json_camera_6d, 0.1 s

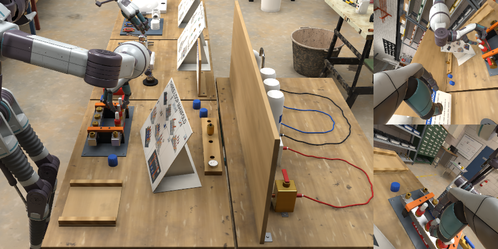R -302 -80 1992, -2 83 56, -91 23 -36, 26, tips 22 35 153, 30 81 154, 6 81 154. L -224 -468 2190, 44 66 61, -55 -34 76, 36, tips 21 -30 153, 30 -86 154, 6 -86 154. Base. Camera 1185, 1 -83 -56
{"right": {"position": [-0.302, -0.080, 1.992], "rotation": [0.421, 0.516, -0.746, -0.907, 0.226, -0.356], "gripper": 0.026, "thumb": [0.022, 0.035, 0.153], "index": [0.030, 0.081, 0.154], "middle": [0.006, 0.081, 0.154]}, "left": {"position": [-0.224, -0.468, 2.190], "rotation": [-0.709, 0.672, -0.214, -0.553, -0.342, 0.760], "gripper": 0.036, "thumb": [0.021, -0.030, 0.153], "index": [0.030, -0.086, 0.154], "middle": [0.006, -0.086, 0.154]}, "base": [0.000, 0.000, 0.000]}

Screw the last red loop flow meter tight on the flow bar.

{"right": {"position": [-0.301, -0.078, 1.994], "rotation": [0.421, 0.514, -0.747, -0.907, 0.225, -0.356], "gripper": 0.033, "thumb": [0.022, 0.030, 0.153], "index": [0.030, 0.086, 0.154], "middle": [0.006, 0.086, 0.154]}, "left": {"position": [-0.224, -0.469, 2.191], "rotation": [-0.709, 0.672, -0.214, -0.553, -0.341, 0.760], "gripper": 0.036, "thumb": [0.021, -0.030, 0.153], "index": [0.030, -0.086, 0.154], "middle": [0.006, -0.087, 0.154]}, "base": [0.000, 0.000, 0.000]}
